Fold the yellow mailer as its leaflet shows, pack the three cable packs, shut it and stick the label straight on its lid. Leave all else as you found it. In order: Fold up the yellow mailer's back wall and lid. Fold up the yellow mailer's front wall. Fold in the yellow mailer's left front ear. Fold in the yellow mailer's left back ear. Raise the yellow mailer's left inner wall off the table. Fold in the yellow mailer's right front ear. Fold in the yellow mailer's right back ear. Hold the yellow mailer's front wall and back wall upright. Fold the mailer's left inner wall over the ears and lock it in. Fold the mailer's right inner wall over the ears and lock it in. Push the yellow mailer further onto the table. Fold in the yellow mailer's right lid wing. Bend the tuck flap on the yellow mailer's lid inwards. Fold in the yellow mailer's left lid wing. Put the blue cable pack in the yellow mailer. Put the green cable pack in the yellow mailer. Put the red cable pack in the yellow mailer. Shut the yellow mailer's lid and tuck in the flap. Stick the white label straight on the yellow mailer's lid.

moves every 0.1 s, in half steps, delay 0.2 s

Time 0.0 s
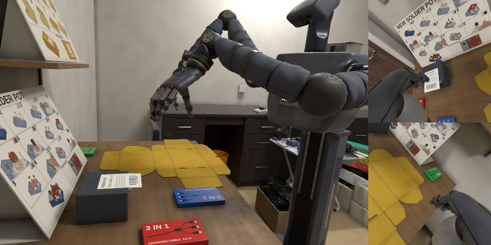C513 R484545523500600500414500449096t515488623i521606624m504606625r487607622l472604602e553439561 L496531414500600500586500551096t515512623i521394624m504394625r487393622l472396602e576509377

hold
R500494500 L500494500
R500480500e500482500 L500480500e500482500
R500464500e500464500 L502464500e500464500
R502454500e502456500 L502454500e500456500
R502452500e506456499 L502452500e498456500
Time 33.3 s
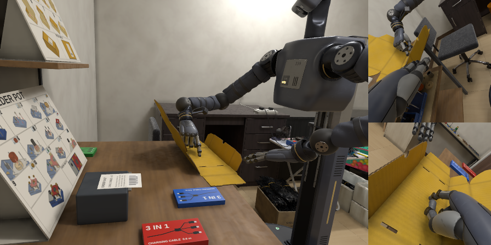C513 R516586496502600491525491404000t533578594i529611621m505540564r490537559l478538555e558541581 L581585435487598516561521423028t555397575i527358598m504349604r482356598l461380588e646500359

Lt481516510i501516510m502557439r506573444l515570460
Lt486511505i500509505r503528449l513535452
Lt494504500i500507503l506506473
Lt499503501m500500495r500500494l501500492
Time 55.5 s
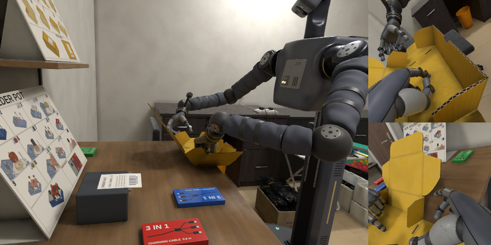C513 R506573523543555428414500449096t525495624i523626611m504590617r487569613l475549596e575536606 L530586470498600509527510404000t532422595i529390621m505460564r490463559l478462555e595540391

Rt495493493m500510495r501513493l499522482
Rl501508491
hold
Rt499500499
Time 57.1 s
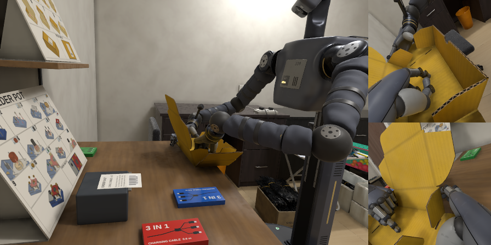C513 R518581508535544417410489457096t515464606i521631606m504631608r487631605l469625583e586547601 L530586470498600509527510404000t532422595i529391622m505460564r490463559l478462555e595540391

R510498490485516487500e532512495
R504494491487512480500e513500503
R502490491488508474500t502500500i501498501e496492509
R500492490492504473500l500499501e488488511
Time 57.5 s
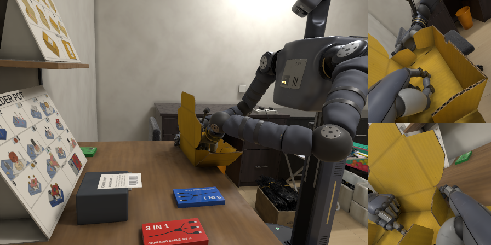C513 R521580507526532409406488469096t512463606i521630607m504631608r487631605l469626582e596552599 L530586470498600509527510404000t532422595i529391622m505460564r490463559l478462555e595540391

R498498492496502482500t505500500i500499500
Rt506500500l500498502 Li497522504
R501504494t507500500l500498503
Rt507500500l500499501 Li497521504
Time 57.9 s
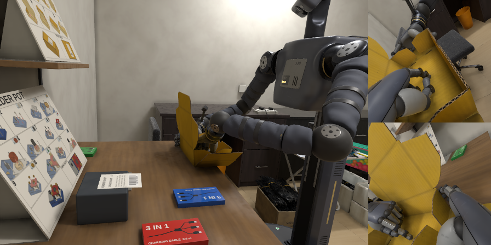C513 R521578507527525407404498472096t511464606i521629607m504631608r487631605l469626582e595550601 L530586470498600509527510404000t532422595i529392622m505460564r490463559l478462555e595540391

R501508494t504500501m500495505r500494505l501495506
R501514494t502501501l501495506
R503518493t501501501m500495504l501496504 Li497520504
Rt500503502i500498501m500501498r500497502l500499501 Li497520504
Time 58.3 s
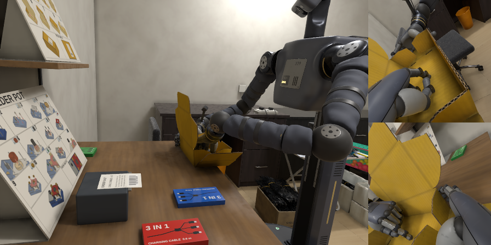C513 R521578507527525407404497472096t514463605i521629607m504630609r487630606l470624584e595550601 L530586470498600510527510404000t532422595i529392622m505460564r490463559l478462555e595540391

Rt499506505i500497503m500501498 Li497519504
Rl499500500
L501522494
Rt499504503 L500506500
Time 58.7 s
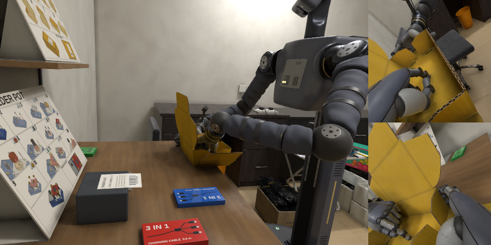C513 R521578507526526407404497472096t516464606i521629607m504627611r487624610l472621588e595550600 L530586470498600509527510404000t532422595i528392622m505460564r490463559l478462555e595540391

L499484502i498518504
Rt499505503i501496503m500499501r500498501l499499501 L498456499491500498500
L499432494498498500500i500503501
Ri501496503m500498501 L504420489507494503500i502487497
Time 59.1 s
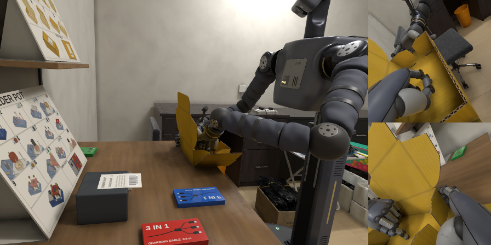C513 R521578506526526407404497472096t515465608i521628608m504627611r487624610l472621588e595550601 L530583471499600506527506404000t532422595i526407625m505460564r490463559l478462555e593539391

Rt500504503 L508420482513492505500i502484496
Rr500500501 L510422479515492505500i502485496
Rl498499501 L507438484513494503500e514478470
R503514495i500497502m500499501r500499501 L501470494e505486485
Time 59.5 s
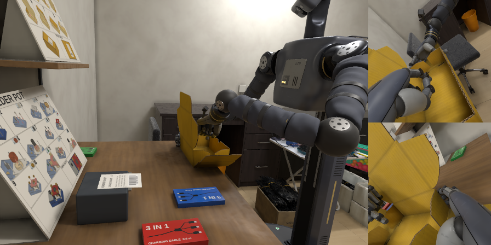C513 R521578506526526407404497473096t515467609i522626610m504625612r487622611l472621589e596550601 L531568469496599511531512406000t532422595i527398624m505460564r490463559l478462555e594534386

L498494499
hold
Rt501504503
Rl497499501
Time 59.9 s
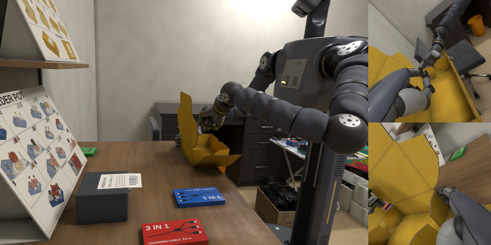C513 R520578506525526407404497473096t515468610i522625611m504624612r488621612l472620589e596551601 L532559467494598516533517407000t532422595i528390622m505460564r490463559l478462555e596531382

Ri500497502
Rr500499501 L496504499
Rl497499501
Rm500499501
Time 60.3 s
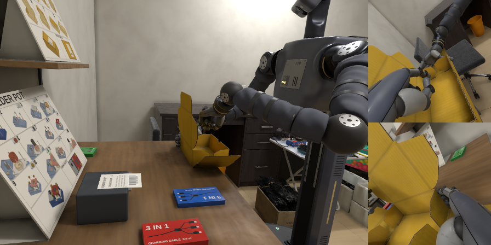C513 R520578506525526407404496473096t516469611i522625611m504624613r488621612l472619590e596551600 L532559467494598516533517407000t532422595i528390622m505460564r490463559l478462555e596531382

hold
Ri501497501
Rl497499501
Lt500505506i499500500m500501503
Ri500499501 Lt498524521i497501501m500500521r500505508l501502503
Lt491560532i494503502m499477551r499496539l502504523
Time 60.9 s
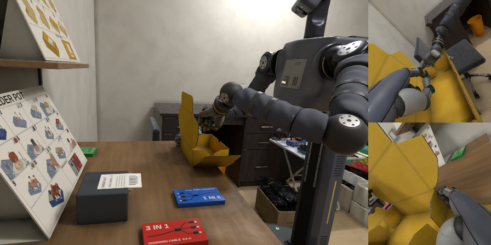C513 R520578506525526407404496473096t516469611i523623612m504623613r488620613l473619590e596551600 L532559467494598516533517407000t532422595i528390622m505460564r490463559l478462555e596531382

Lt487575524i494504503m499446557r497458561l498484548
Rt501503502 Lt487562510m499436539r498431551l493445548
Lt490538497m499453512r499441525l491435526
Lt494518496m500478500r500470502l496451501
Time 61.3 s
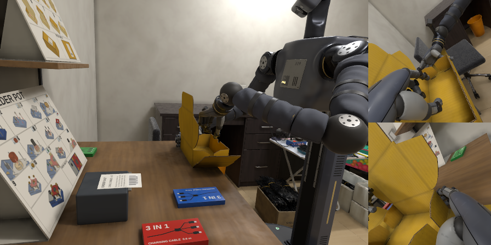C513 R520578506525526407404496473096t516469611i523623612m504623614r488620613l473619590e596551600 L532559467494598516533517407040t526472627i523393623m505442613r489460598l479466579e596531382

Lr500487498l499478493
Lr499491498l501491496
Rl496499501 L499500494t500496501i500506501m500503500r499501499l501504502
L507498461509500502500t500489501i500515501m500511500r500511500
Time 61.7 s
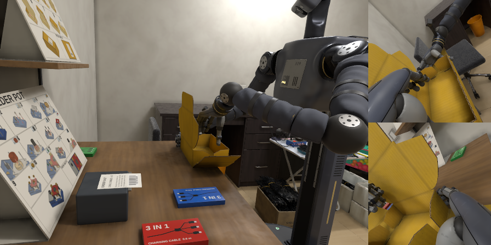C513 R520578506525526407404496473096t516469611i523623612m504623614r488620613l473619590e596551600 L532559467494598516533517407096t516510624i521395624m504395626r488401623l471402606e596531382

L519496424518502506500t500485501i500514501m500511500r500512500l500508504
R505514495498498490500i500498501l496499501 L525496406522502507500t500488500i500512500m500511500r500512500l500508503
L523498404522504507500t500490500i500511500m500512500r500512500l500509503
L521502405522502507500t500488500i500511500m500512500r500512500l500510502
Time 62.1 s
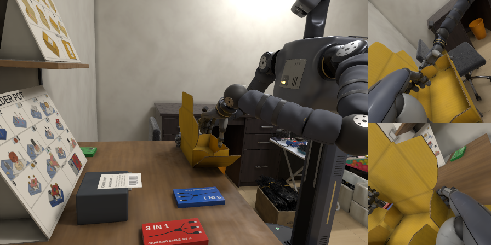C513 R520578506525526407404496473096t516469611i523623612m504623614r488620613l473619591e596551600 L534559459492597523532524408081t515501625i521408626m504403626r488405622l472404607e604530377

L522506407522500507500t500488500i500511500m500512500r500512500l500514500
L524510406522500507500t500490500i500510500m500512500r500511500
L524516406522500507500t500492500i500505500m500511500r500505500l500503499
L524520406522498505500t500498500i500504500m500506500r500504500l500503500
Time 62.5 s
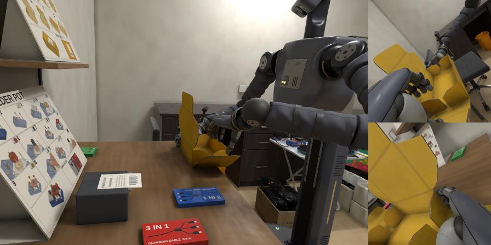C513 R520578506525526407404496473096t516469611i523623612m504623614r488620613l473618591e595551600 L539558438486591539529541414053t515487625i521421626m504417626r487419622l472418610e623527369

L524524410522498505500t500497500m500503500
L521540430522496507500t500498499i500503499e528514508
L514558454525496509500t500493499i500504499m500503499e515530519
L504562491522496507500t500499500i500499500m499500500
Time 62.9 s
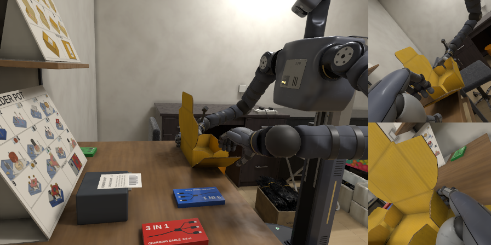C513 R520578506525526407404496473096t516469611i523623612m504623614r488620613l473618591e595551600 L544561420481583552528555421039t515481625i521427626m504427626r487426622l472423609e635527368

L495554524518496506500i500498501
Rt501502501 L489530550511498504500m500499500
L486506563504502501500
L484486563
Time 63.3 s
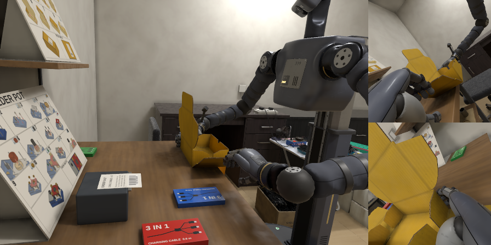C513 R520578506525526407404496473096t516469611i523623612m504623614r488620613l473618591e596550600 L546573415473570566526571435035t515478624i521428625m504428625r487427622l472425609e636536373

L482474557498504499500
L484470553496506499500e481496496
L483468551496506499500e478494495
L483474551496506499500e475498500
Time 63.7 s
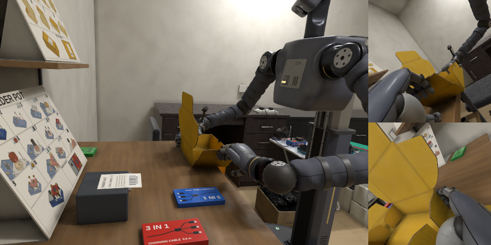C513 R520578506525526407404496473096t516469611i523623612m504623614r488620613l473618591e596551600 L543571428475569568525572435036t515479624i521427626m504428625r487427622l472425609e634539376

L482480554496506499500e470502505
L481484558495506497500
L482490555493508497500
L488494536
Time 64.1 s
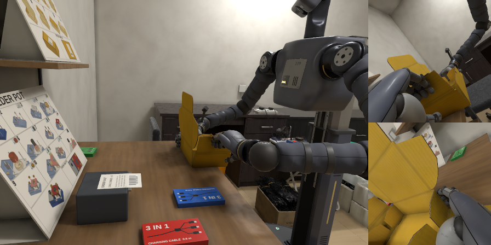C513 R520578506525526407404496473096t516469611i523623612m504623614r488620613l473618591e596551600 L540566439478572566522570432036t515479624i521427626m504428625r487427622l472425609e628539376

Lm500499501
hold
hold
L488498519495504497500
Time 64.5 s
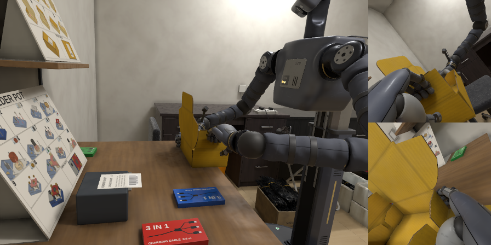C513 R520578506525526407404496473096t516469611i523623612m504623614r488620613l473618591e596551600 L538564448482574564520567429036t515479624i521427626m504428625r487427622l472425609e623540378

L478498540489508496500
L478506546487506497500m499499500
L483518543485502497500i500499500
L490524535483500496500
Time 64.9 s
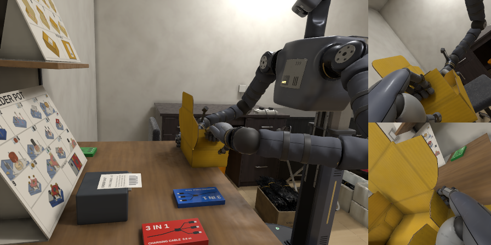C513 R520578506525526407404496473096t516469611i523623612m504623614r488620613l473618591e596551600 L536563452485577562519564426036t515479625i521429626m504427626r487427622l472425609e619540379

L492524527478500495500i499496500
L496518517474500494500m501500500e469476491
L496510511470500493500i500499500m501499500
L497510507465500492500
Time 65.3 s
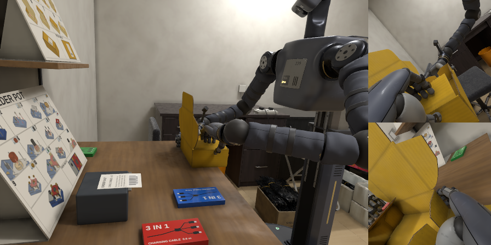C513 R520578506525526407404496473096t516469611i523623612m504623614r488620613l473618591e596551600 L534567459488585551520553417036t515479625i521428625m503428625r487427622l472425609e612539380

L497514507465500492500
L497518507467500491500i500501500
L496518507467500491500
L496518507465500492500
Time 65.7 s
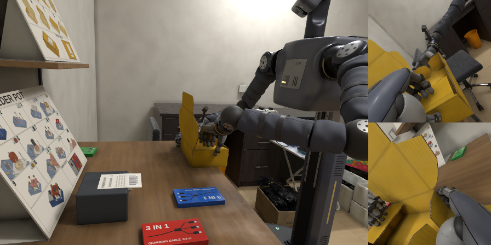C513 R520578506525526407404496473096t516469611i523623612m504623614r488620613l473618591e596551600 L534570460492594532522533408037t515479625i521427625m504428625r487427622l472425609e604533379

L497522507468500493500
L497530505472500494500m500500501
L497536503478500495500
L498526500487500497500
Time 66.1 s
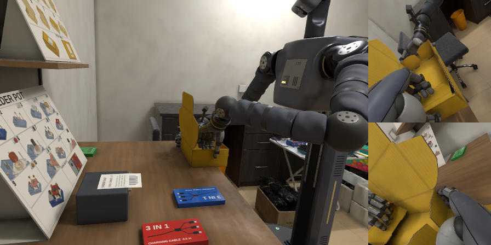C513 R520578506526526407404496473096t516470611i523623612m504623614r488620613l473618591e595551600 L533574461499600504523504403037t515479625i521428625m504427625r487427622l472425609e595529382

L498510499m500502500
hold
hold
L500500492502500500500t500494500r500505500l500505500
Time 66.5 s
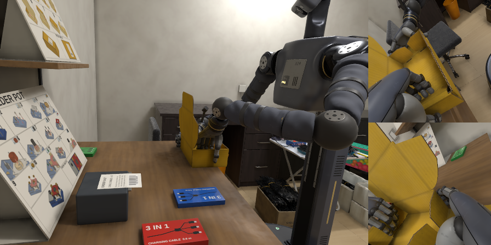C513 R520578506526526407404496473096t516470611i523623612m504623614r488620613l473618591e596551600 L533579461501600493523493403037t515479625i521428625m504427626r487427622l472425609e591530385

L501500485504500499500
L502498481504500501500m500501499r500505500l500505500
L502498483504500501500t500495500r500500499l500505500
L502500489t500495500r500500499l500505500
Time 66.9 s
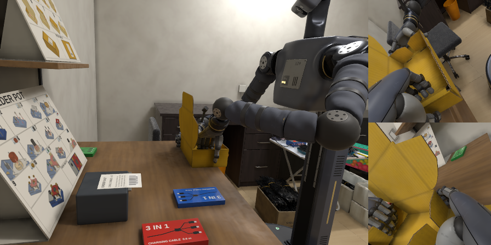C513 R520578506526526407404496473096t516470611i523623612m504623614r488620613l473618591e595551600 L534579460501600495523495403033t515475625i521427625m504427626r487429622l472429609e592530384

Ll501505500
Lt500496500l501501500
Rt501501501 L498500499t500496500r501500500
Lt500496500
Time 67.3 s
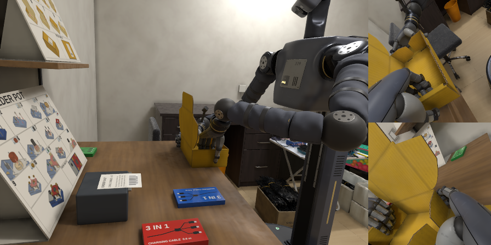C513 R520578506526526407404496473096t516470611i523623612m504623614r488620613l473618591e596551600 L534578458500600497523497403028t515470625i521427625m504427625r487428621l472434609e594529382

L500500498t500496500
Lt499496500
Lt500495498i500504499m500502499r499501500l500497500
L498500499t502482493i500511498m500506499r500503499
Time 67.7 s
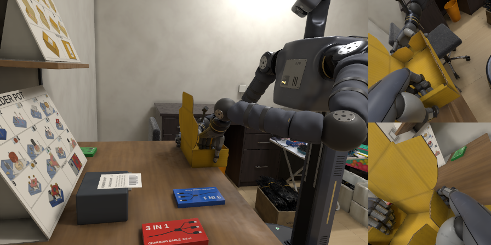C513 R520578506526526407404496473096t517470612i523623612m504623614r488620613l473618591e595551600 L534578458500600497523496403024t515466625i521427626m504427625r488428622l473433609e594529382

Lt504471486i499518496m500509498r500504499l500498500
L498498500t504469484i499518495m500510497r500505499l500501500
Li499518495
Lt504470485m500509497l500502500
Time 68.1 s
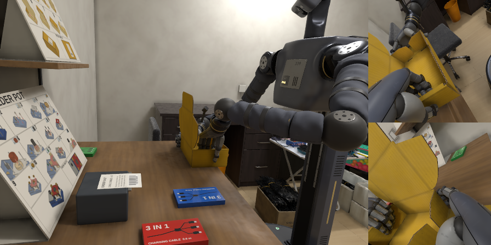C513 R520578506526526407404496473096t517469612i523623612m504623614r488620613l473618591e596551600 L534578458501600497523496403019t515463624i521430625m504428625r488429621l473431609e594529382

Lr500505499
hold
Rt500501501
hold
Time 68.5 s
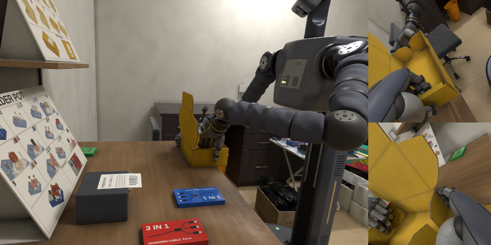C513 R520578506526526407404496473096t517469612i523623612m504623614r488620613l473618591e596551600 L534578457501600497523497403015t515461623i520432625m504431624r487431621l473433609e595529382

Li500512496m500504499r500503500l500499500
Rt501502501r500499500l496499501
Lt503474487i500511497m500504500r500503500l500502500
L496498509i500511497
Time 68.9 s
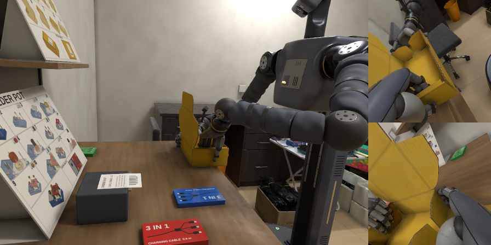C513 R520578506525526407404496473096t516469612i523623612m504623614r488620613l473618591e596551600 L535578457501600496523496403006t516457622i521437624m504435623r487435620l473433609e595529381

Ri501498502 Lm500503499
Lr500502500
Lr500503500l500499500
hold
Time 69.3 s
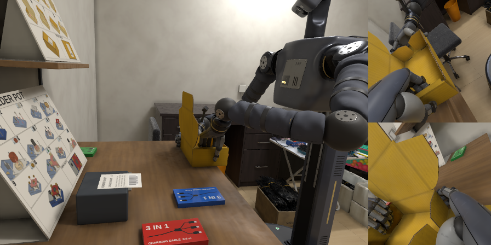C513 R520578506525526407404496473096t516469611i523623613m504623614r488619613l473618591e595551600 L535578457501600496523496403005t516457622i521438624m504436623r487436621l473434609e595529381

Lr501504499
L496498509l500501500
hold
L496496509
Ll500499500
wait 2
L496506507r500504498l500501500
L496514507
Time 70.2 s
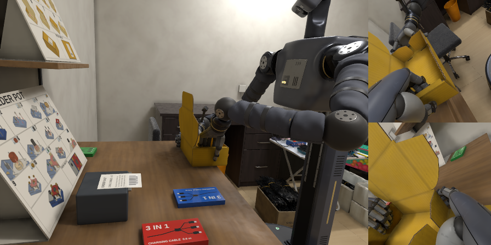C513 R520578506525526407404496473096t516469611i523623613m504623614r488619613l473618591e595551600 L535577457501600496523496403005t516457622i521438624m504436623r488437621l473434609e595529381

L496520509m500502500
Ri500498501 L496522509r500503499l500499500
L496530509t503473486i499510496m500502499r500501500
L496534509
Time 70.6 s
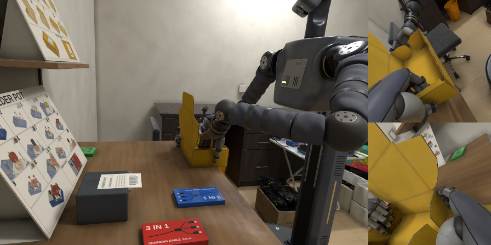C513 R520578506525526407404496473096t516469611i523623613m504623614r488619613l473618591e595551600 L534579457500600497523497403004t516457622i521439624m504437623r488437620l473435609e595529382

L498528509l500501500
Lr500502500
hold
L498520509l500499500
Ri500498501l497499501 Lt502479490i500507498l500499500
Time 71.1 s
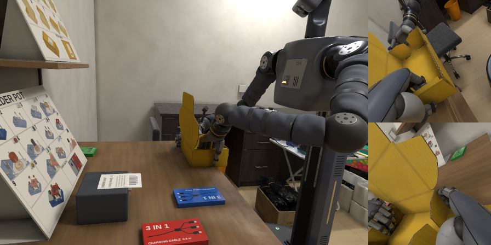C513 R521578506526526407404496473096t516469612i523623612m504623614r488620613l473619591e595551600 L534581457500600497523497403004t516457622i521439623m504437622r488437621l473434609e595530382

Rt500501500i500499500l499500500 L498514509t501493497i500502499m500501500r500501500
Rt500499499i500501499m500501499r500501499l500501499 L500506508t500501500i500499500m500499500r500499500
Rt500498498i500503498m500503498r500503498l499502498 L500500508t500502500i500498500m500497500r500497500l500498500
R504510499t500496497i500504497m500504497r500504497l499503497 L499492506t500502500i500496501m500496501r500496500l500497500
R499496506500498492500t500497497i500504497m500504497r500504497l499503497 L497492505t501501499i500495500m500495500r500495500l500495500
R496480517503496493500 L497494503t500518501i500485502m500487502r500488500l500488500
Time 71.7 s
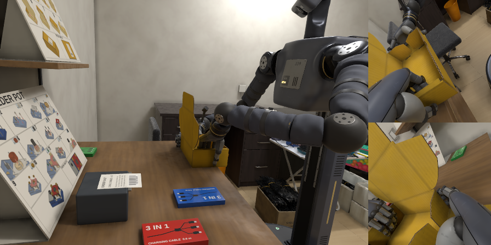C513 R521578506526526407404497473096t516468610i523625611m504625612r488621612l473620589e596551600 L534581458501600497523497403011t515462623i521438623m504436622r488435621l473433609e595531382

R496470538510492498500i500501499l500502498 L495496503t500531501i500477502m500482502r500480501l500482500
R500468553520486506500i500501499m500502499r500506495l499505494 L495498505t499530501i500476502m500480502l500481499
R501470559525484509500t500499499i499501498m500502498l499504495 L495498505502500500500i500486500m500486501r500487500
R502472561527484510500t499499499i499501499r500505496l499502497 L495500505i500496500m500494500
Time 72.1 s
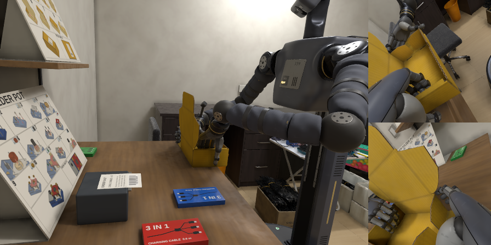C513 R521574510529529409405499469096t516465607i523628608m504628610r488624609l471622587e593545606 L534580458501600497523497403039t515477624i521423625m504424624r487424621l472421610e594530383

R500474562527484510500i499501499m500501499 L493500506502500501500
R501476557525484509500i499501500 L493500506
R502486536516490507500
Rt500499500l500500501
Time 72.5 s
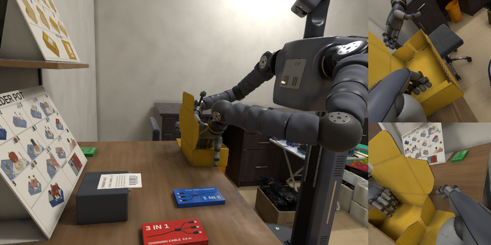C513 R521569524536549421409499458096t515464607i522629607m504630608r487630605l469625583e590531617 L532579459500600498523498403070t515495624i521410626m504411625r487411621l472409608e593530384

L500500500
R500500498
hold
hold
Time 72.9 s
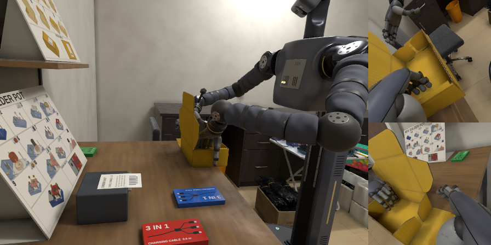C513 R521567529538556426411500454096t515464607i521630607m504630608r487630605l469625583e589526619 L532579460500600498523498403070t515495624i521411626m504411625r487411621l472409608e593531384

R502500500 L502500500
L504500501
R502500501e497492503
hold
R500500500
hold
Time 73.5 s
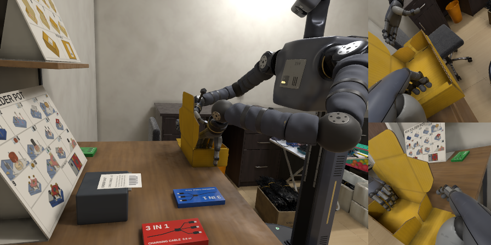C513 R522567529538556426411500454096t515464607i521630607m504630608r487630605l469625584e589525620 L532579460500600498523498403070t515495624i521411626m504411625r487411621l472409608e593531384

Rt500501500i500499501
Rt500505505i500494507m500497504r500499501
Rt502512510i500483513m500492508r500493506l500497504
Rt501519514i500480514m500482514r500489510l501492509
Rt500518511i500482510m500480513r500480514l502484515
